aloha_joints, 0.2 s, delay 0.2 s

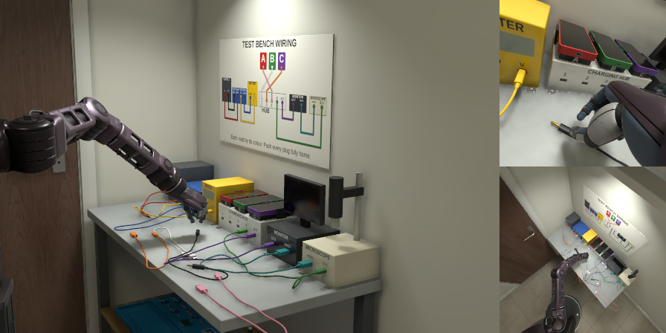R joints 98 16 138 66 13 14 -97, 507 -562 48, 30 -7 -95, -25 -97 -1, 4, tips 13 28 104, 13 53 105, 6 37 56, -8 35 50, -18 33 45. Torso joints 643. Base. Camera -1114 -300 523, 95 -25 -19, -25 -97 0
[1.708, 0.288, 2.410, 1.159, 0.221, 0.246, -1.698, 0.05, 0.013, 0.028, 0.104, 0.013, 0.053, 0.105, 0.006, 0.037, 0.056, -0.008, 0.035, 0.050, -0.018, 0.033, 0.045, 0.643, 0.000, 0.000, 0.000]

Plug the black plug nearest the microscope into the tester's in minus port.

[1.790, 0.267, 2.402, 1.257, 0.204, 0.224, -1.722, 0.13, 0.012, 0.023, 0.105, 0.012, 0.056, 0.106, 0.005, 0.037, 0.063, -0.008, 0.034, 0.056, -0.018, 0.032, 0.051, 0.643, 0.000, 0.000, 0.000]
